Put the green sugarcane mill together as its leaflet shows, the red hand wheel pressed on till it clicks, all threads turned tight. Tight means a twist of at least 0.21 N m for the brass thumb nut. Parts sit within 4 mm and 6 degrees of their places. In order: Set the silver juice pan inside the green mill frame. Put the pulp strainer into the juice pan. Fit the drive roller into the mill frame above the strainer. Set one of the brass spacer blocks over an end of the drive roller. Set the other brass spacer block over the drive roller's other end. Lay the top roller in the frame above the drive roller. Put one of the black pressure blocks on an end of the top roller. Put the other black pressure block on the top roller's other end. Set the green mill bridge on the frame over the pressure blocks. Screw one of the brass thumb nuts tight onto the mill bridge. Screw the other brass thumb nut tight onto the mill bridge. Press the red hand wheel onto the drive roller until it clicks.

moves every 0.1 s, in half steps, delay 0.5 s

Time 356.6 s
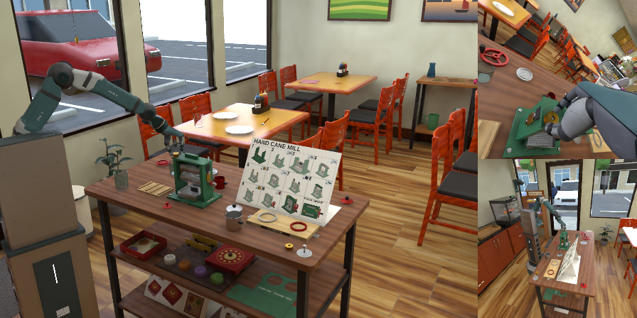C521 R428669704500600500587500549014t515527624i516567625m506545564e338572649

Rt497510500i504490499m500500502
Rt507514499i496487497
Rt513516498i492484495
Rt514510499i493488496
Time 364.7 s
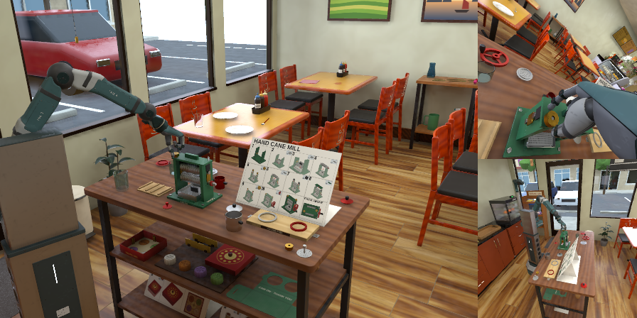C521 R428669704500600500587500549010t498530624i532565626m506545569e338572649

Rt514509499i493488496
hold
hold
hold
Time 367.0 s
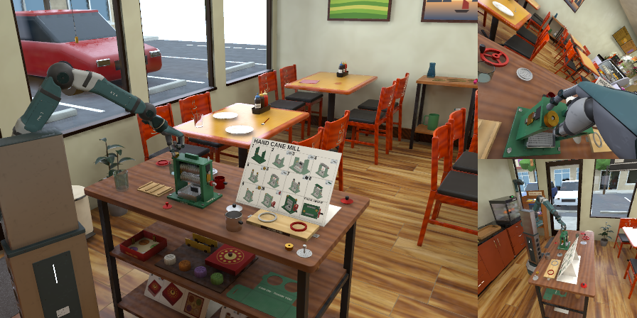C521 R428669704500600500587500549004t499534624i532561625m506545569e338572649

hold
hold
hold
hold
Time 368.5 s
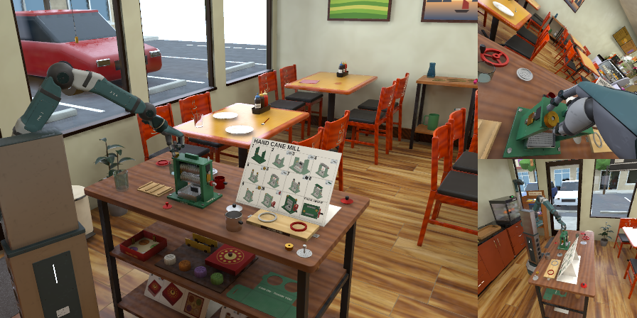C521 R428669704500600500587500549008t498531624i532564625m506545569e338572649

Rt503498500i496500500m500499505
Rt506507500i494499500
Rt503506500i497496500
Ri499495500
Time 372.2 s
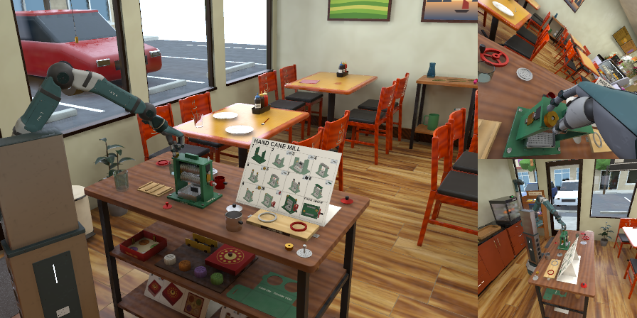C521 R428669704500600500587500549001t499536624i530561625m506544568e338572649

Rt518512496i493488495
Ri493487495
Rt518513496i495487495
hold
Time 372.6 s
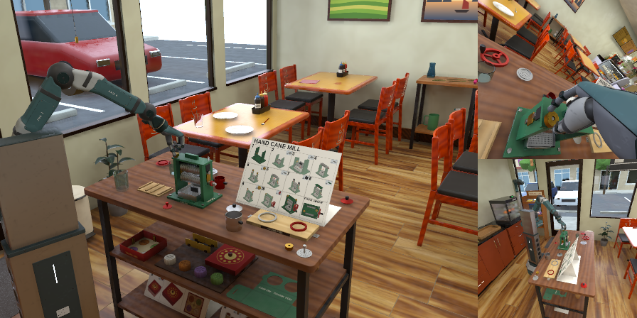C521 R428669704500600500587500549003t500535624i527562626m506544569e338572649

Rt514495501i496504500
Rt514492501i497507500
Rt514491502i498507500
Rt502496500i503504500
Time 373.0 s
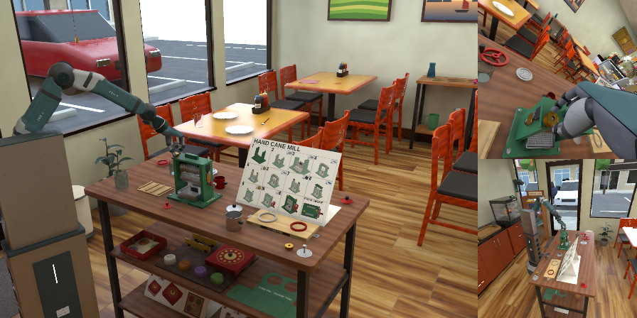C521 R429669704500600500587500549005t502534623i518564625m506544570e338572649

Rt490501500i510500500
Rt484506500i516494500
Rt484509500i515491500
Rt493510500i507490500
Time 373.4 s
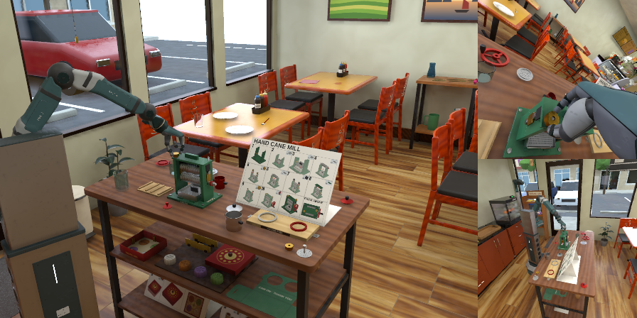C521 R428669704500600500587500549016t514526624i515571625m506544570e338572649

Rt504513499i498488498
Rt512516499i492485496
Rt515510499i492488496
hold
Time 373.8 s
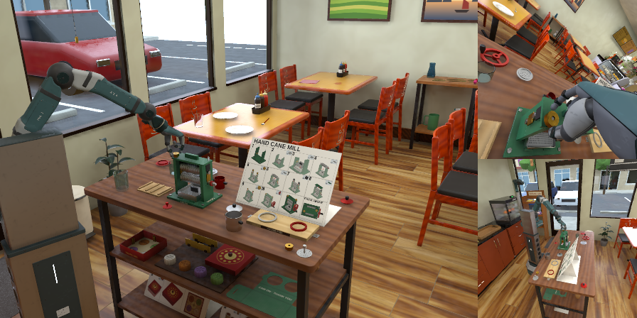C521 R428669704500600500587500549012t500529625i530567626m506544570e338572649

Rt514509499i493489496
Rt515509498i493489495
Rt517510497i493489495
Rt518511497i492489495
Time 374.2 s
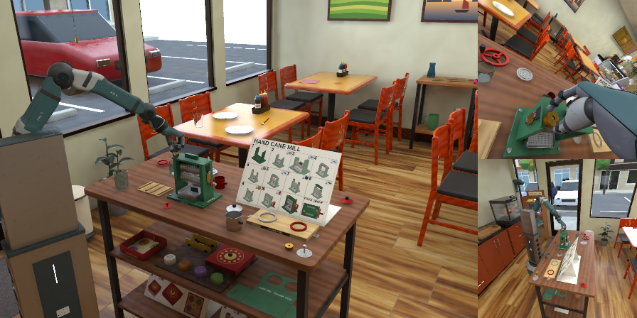C521 R428669704500600500587500549000t500537624i530560625m506544570e338572649

Rt520512496i493488495
Ri494487495
Rt518513496
Rt514512497i498486496
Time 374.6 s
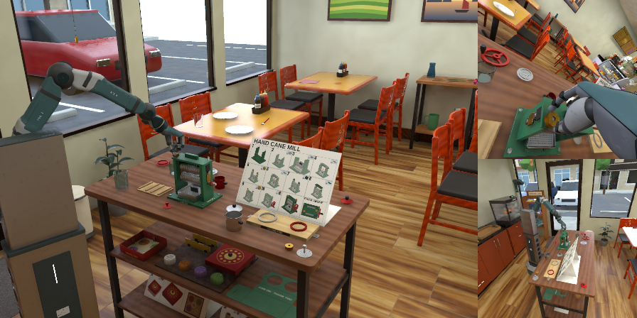C521 R428669704500600500587500549003t499535623i526562625m506544570e338572649

Rt514506499i499492498
Rt514496501i498503500
Rt515491502i498508500
hold
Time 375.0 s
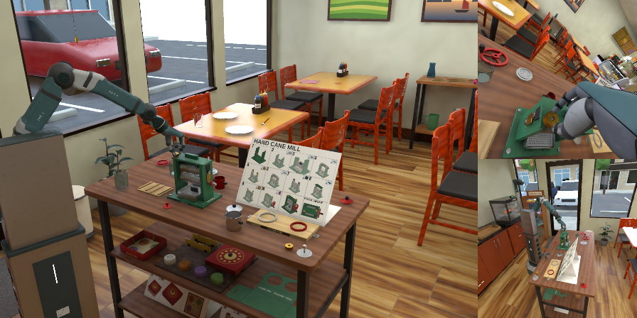C521 R429669704500600500587500549005t502534622i517564625m506544570e338572649

Rt505496501
Rt500498500i501501500
hold
Rt501500500i500499500
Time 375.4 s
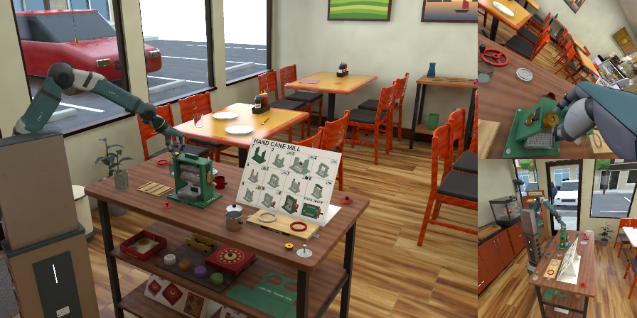C521 R428669704500600500587500549013t510528624i515569625m506544570e338572649

Rt500499500i500499500m500500503
Rm500500505
Rt500499500i500499500m500499503
R500496500m500500502
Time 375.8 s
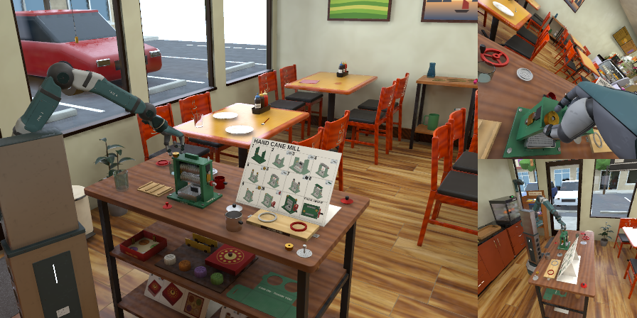C521 R428669704500600500587500549019t515524624i515572625m506544570e338572649

R500492500t500498500i500501500
R500474502t500495500i500504500
R499450506500498500500t500495500
R500430514500496500500
R503420525498494500500
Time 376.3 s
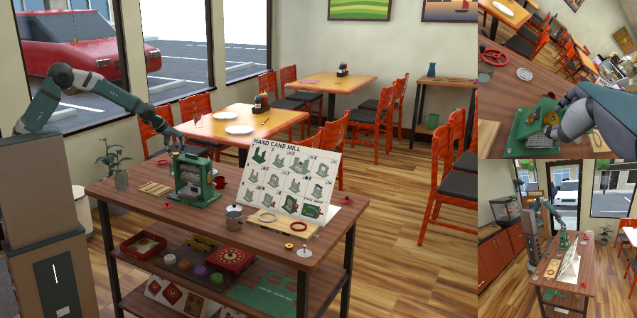C521 R428669704500600500587500549019t515523624i515572625m506543574e338572649

R502430527498494500500
R501446522500496500500
R500466514500498500500
R499482508
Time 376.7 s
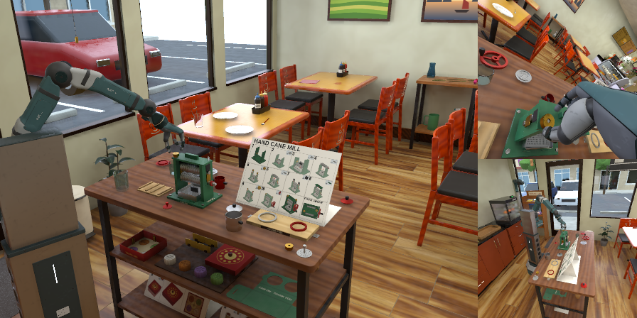C521 R428662705500600500587500549025t515519624i515575625m506543574e335570648

hold
hold
R500500500
hold
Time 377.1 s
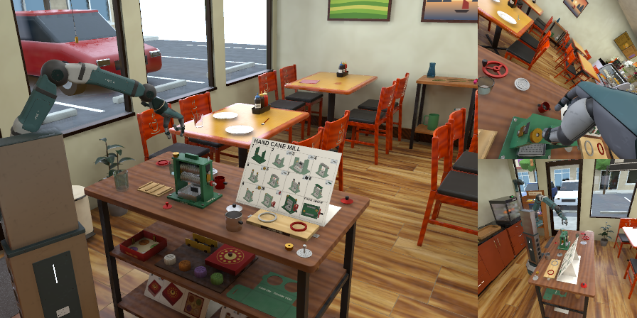C521 R429648710500600499585500552026t515518624i515575625m506543574e333569648

hold
B498500500
B492500501
B483500502
B473500503
B465500503
B458500504
